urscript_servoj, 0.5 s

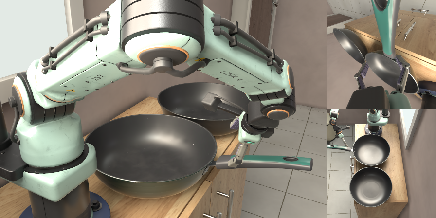R joints 113 59 69 115 16 38 0, 253 -234 143, 52 41 -75, -73 -24 -64, 70. Camera -309 -375 468, 80 44 -40, 48 -88 1
servoj([1.9712, 1.0332, 1.2023, 2.0129, 0.2707, 0.6677, 0.0072])
rq_move(61)

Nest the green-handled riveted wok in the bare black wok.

servoj([1.8421, 1.1960, 1.0792, 2.0357, 0.2896, 0.4407, -0.0549])
